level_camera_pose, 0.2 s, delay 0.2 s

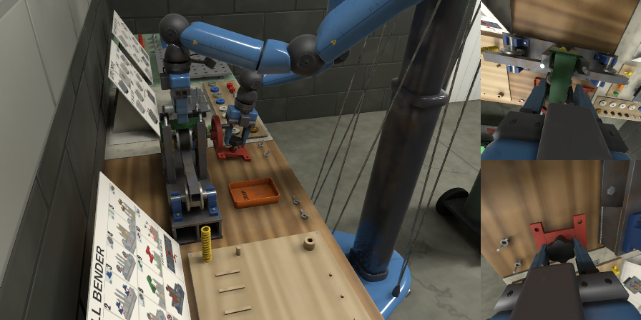R -9 692 1147, -22 97 -6, -94 -22 -24, 49. L -154 485 944, 0 100 0, -24 0 97, 56. Base. Camera 758, 1 56 83, 100 -1 0
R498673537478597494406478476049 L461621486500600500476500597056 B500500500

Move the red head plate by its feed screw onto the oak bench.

R498673537478597494406477476062 L461628486499600500476499597056
